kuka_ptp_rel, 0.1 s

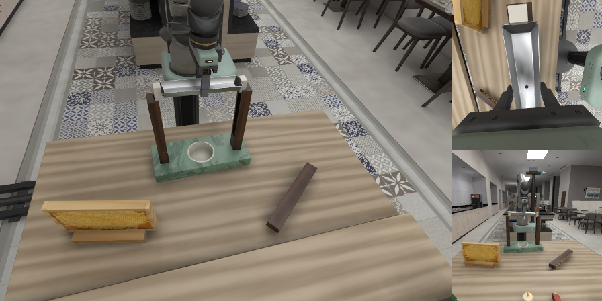R joints 36 6 37 111 -6 65 91, 451 -15 336, 0 -4 -100, -100 -5 0, 53. Torso joints 515. Camera 1010 -120 747, -60 21 -77, 24 97 8

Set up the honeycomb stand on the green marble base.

PTP_REL {A1 0.76, A2 0.20, A3 0.12, A4 0.79, A5 0.85, A6 -1.22, A7 -0.91}
GRIP(43.3)
